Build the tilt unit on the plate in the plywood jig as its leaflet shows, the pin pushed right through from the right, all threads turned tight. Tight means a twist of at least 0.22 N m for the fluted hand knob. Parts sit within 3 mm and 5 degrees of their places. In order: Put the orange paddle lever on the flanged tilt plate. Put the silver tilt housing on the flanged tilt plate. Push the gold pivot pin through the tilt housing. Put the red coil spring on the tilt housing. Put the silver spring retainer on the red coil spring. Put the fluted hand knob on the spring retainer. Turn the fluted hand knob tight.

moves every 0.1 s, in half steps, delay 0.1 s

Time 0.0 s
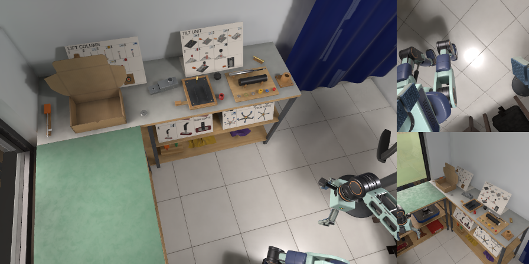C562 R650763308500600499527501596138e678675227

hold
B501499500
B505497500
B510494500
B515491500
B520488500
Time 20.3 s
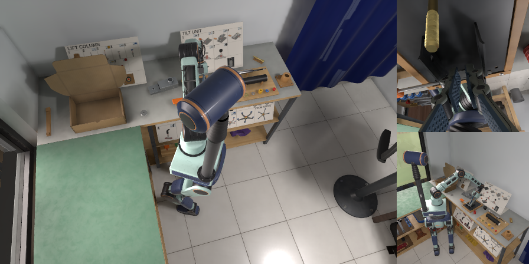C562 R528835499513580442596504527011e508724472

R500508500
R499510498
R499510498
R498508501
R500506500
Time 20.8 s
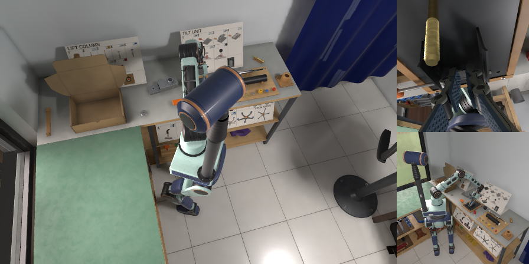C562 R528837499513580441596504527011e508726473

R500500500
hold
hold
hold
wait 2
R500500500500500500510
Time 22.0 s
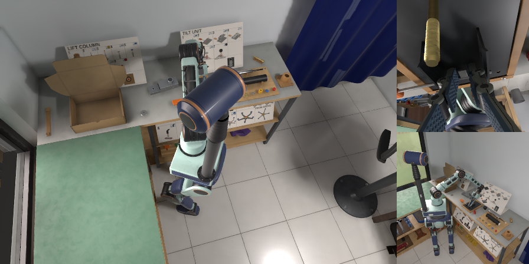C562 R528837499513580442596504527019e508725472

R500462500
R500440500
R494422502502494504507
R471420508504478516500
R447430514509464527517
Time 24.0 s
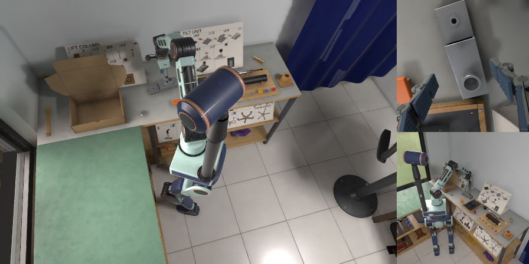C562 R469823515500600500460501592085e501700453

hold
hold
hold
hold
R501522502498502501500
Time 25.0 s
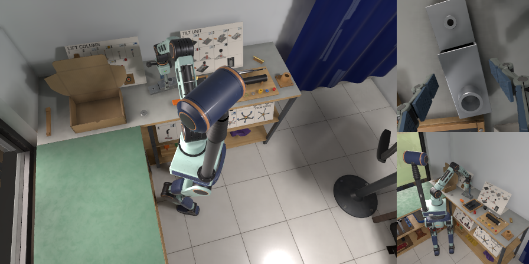C562 R469835515500600499460501592085e499706458

R500500500
hold
R500500500500500500462
hold
hold
hold
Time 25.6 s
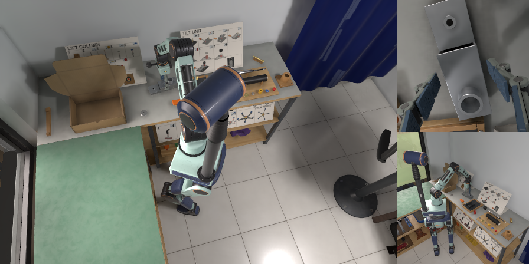C562 R469835515500600499460500592067e499706458

hold
hold
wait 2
R500484500
R500460500
R501416502
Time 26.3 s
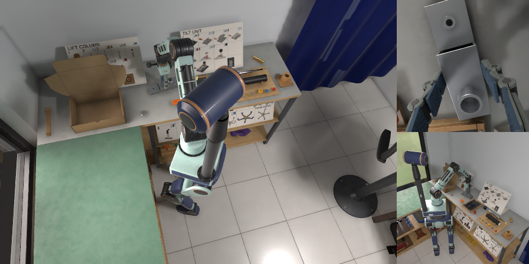C562 R469833515500600499460501592059e500704456

R506382499500506500500
R533384495500528500500
R560414488500550500500
R581452485500566500500
R583482486500570500500
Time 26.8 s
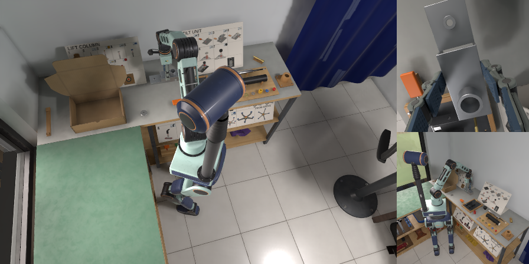C562 R478809514499600500486500599059e506692443

R585494486499572498500
R587496485499572498500
R587494485499572498500
R587496485499572498500
R586496483499572498500
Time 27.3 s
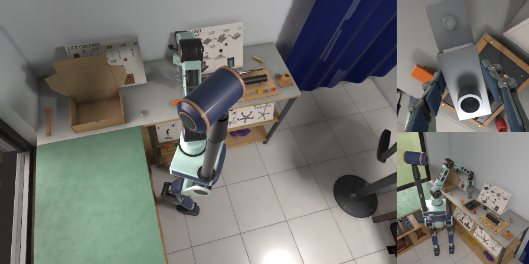C562 R501808510499600500553501585059e511688438

R584496484499572498500
R585498486500572500500
R583504484500570500500
R559512490499548498500
R530518494499526498500
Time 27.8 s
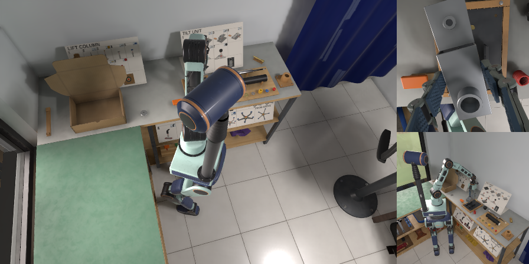C562 R524809506499600500594501534059e514687436

R512514497499510498500
hold
hold
hold
hold
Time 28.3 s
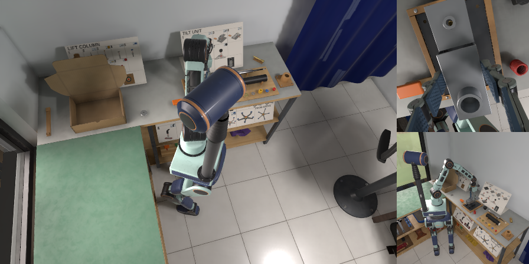C562 R526811505500600500596500527059e514687437

hold
R499502498
R499506498500502500500
R499512498
R499514498
R499518498
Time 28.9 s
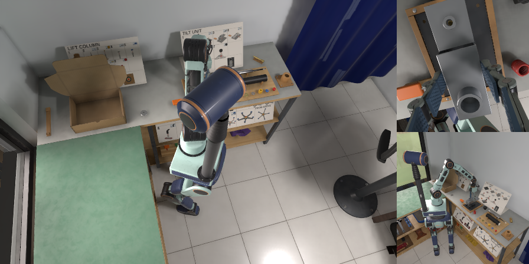C562 R526814505500600500597500526059e514688439

R499518498
R500516500
R500514500
R500512500
R499508498
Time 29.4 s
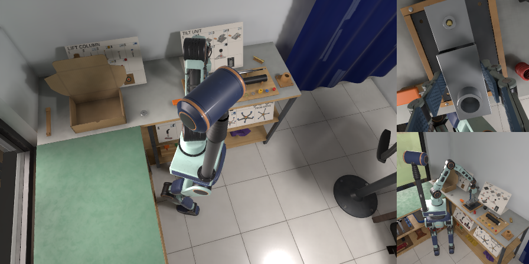C562 R526820505500600500597500526059e514690442

hold
R500498500
hold
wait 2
R500498500
R500500500
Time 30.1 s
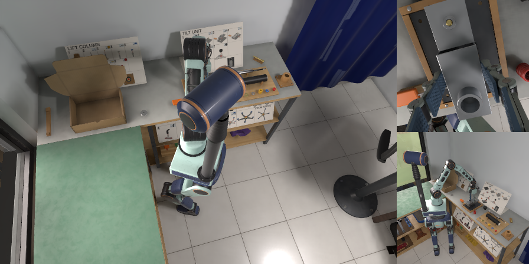C562 R526820505500600500597500526059e514690442

R500504500499500503500
R502506499
R502508499
R499508498
R499508498
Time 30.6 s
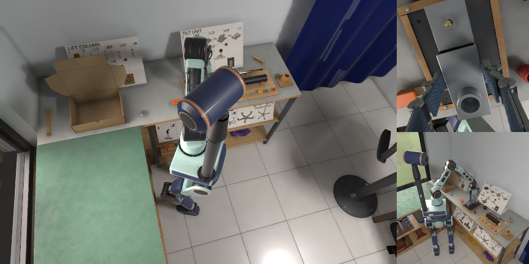C562 R526823505499600499597501526059e515691444

R500508500
R500508500
R500508500
R500508500
R500508500
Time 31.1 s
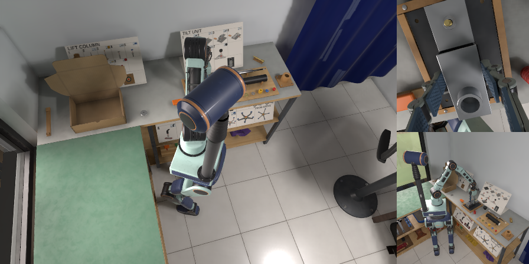C562 R526826505499600499597501526059e515693446

R500508500
R500508500
R500508500
R500506500
R499506498
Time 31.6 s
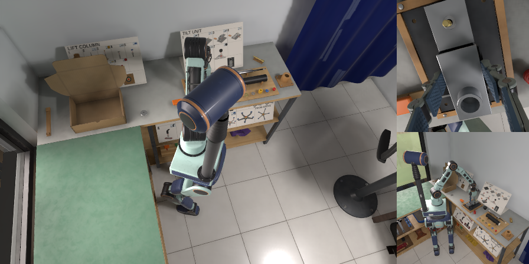C562 R526829505499600499597501526059e515694448

R499506498
R499506498
R500504500
R500506500
R500498500
hold
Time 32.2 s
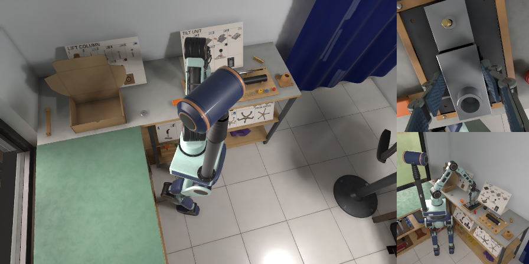C562 R526830505499600499597501526059e515694448

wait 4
R500500500
R500504500500498500515
hold
R500504500500500500500
hold
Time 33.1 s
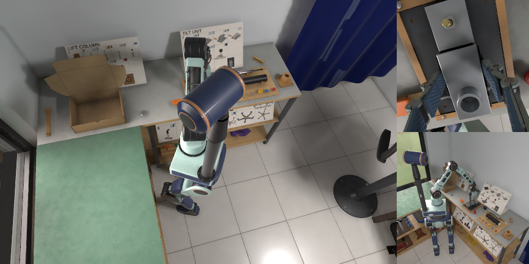C562 R526830505499600499596501527074e515695448

R500494500
R499460498
R500424500
R499410498
R500416500
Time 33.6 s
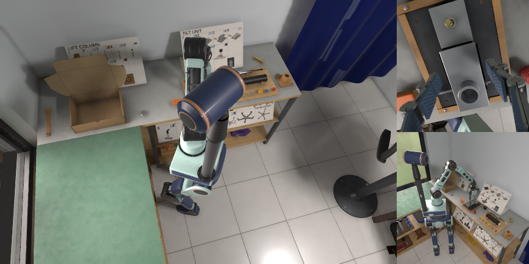C562 R526819505499600500596501527074e514689440

R500448500
hold
R500500500
hold
hold
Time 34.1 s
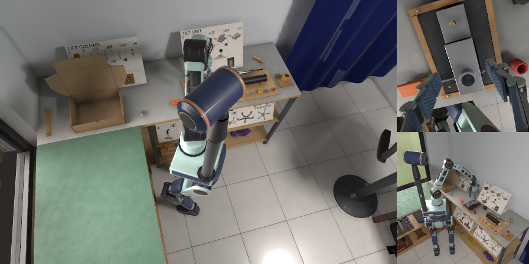C562 R526810505499600500596501527074e514687437

B495497500
B487492500
B477486500
B468480500
B459475500
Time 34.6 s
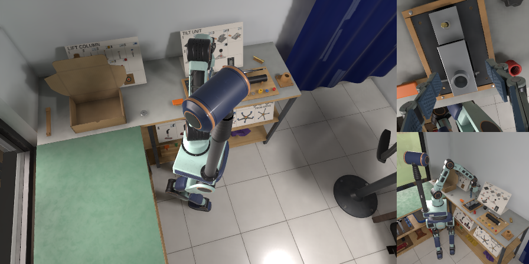C562 R534810507500600500596501527074e524687440

B454472500
B449469500
B446467500
B445466500
B443465500
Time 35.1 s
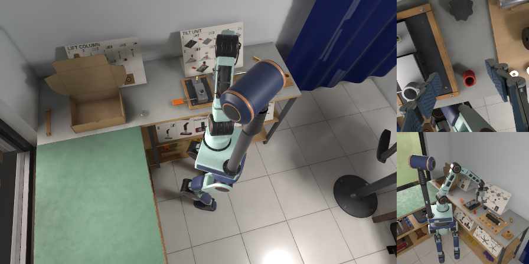C562 R564810516499600500596501527074e556687449

B446467500
B448469500
B453471500
B460475500
B467480500
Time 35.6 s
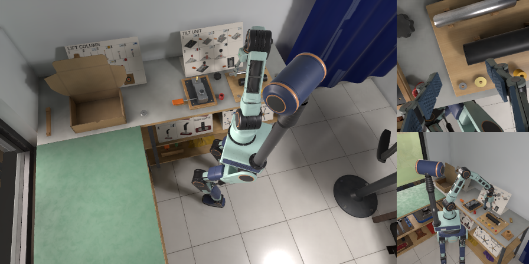C562 R596810525499600500596501527074e586687457

B475485500
B485491500
B494496500
hold
hold
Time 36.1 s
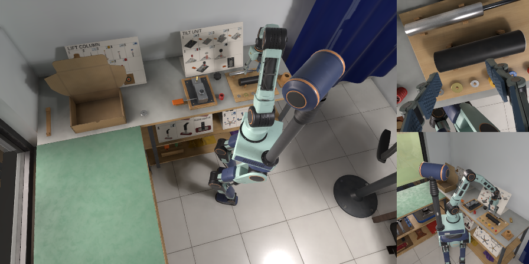C562 R607810528499600499596501527074e595687460

R515502520501492502497 B499500500
R531504541502484504491
R544506562503476503500
R550508577503470503492
R556508585506466504500
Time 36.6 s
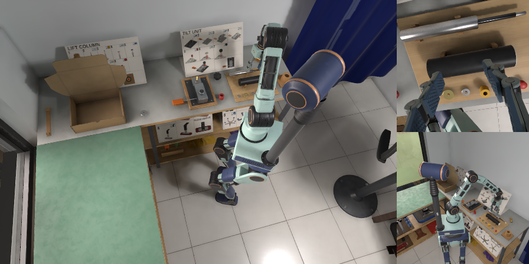C562 R614811538497600501592502540064e600693469

R560510585506466504493
R559508582506468504500
R558508584508468503494
R558510584510466502500
R555514583508468503495
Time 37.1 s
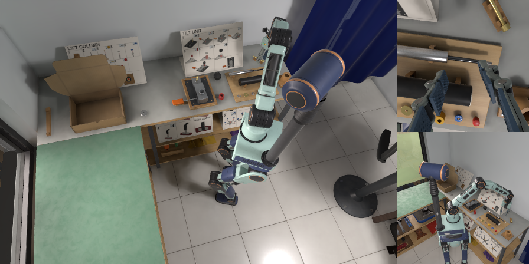C562 R629814561492600504575503566049e613709483

R553526578508470503500
R547544569507474501500
R534560549507482501500
R520572533506488499500
R510564518504494500500
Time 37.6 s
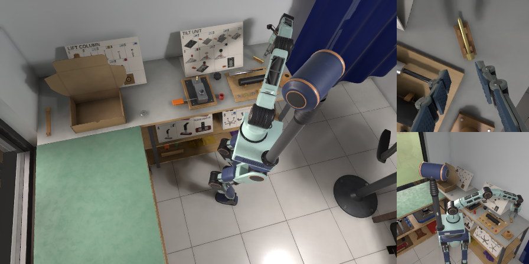C562 R641825579488599506557501582044e623732495

R502544506
R500522500
hold
R498500501
hold
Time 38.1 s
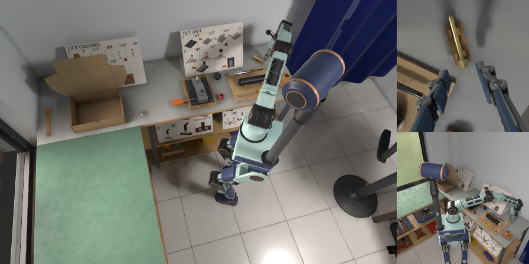C562 R642833580488599508555500583044e624735496

R500502500
R499518503
R498534505
R497542503
R499536503
